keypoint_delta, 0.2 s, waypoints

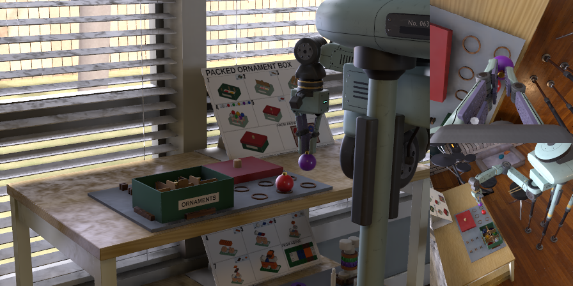R 237 444 1772, 0 100 0, 80 0 -59, 10. Base. Camera 558, 0 24 97, 100 0 0

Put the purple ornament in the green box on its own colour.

R474462484504500497495500501
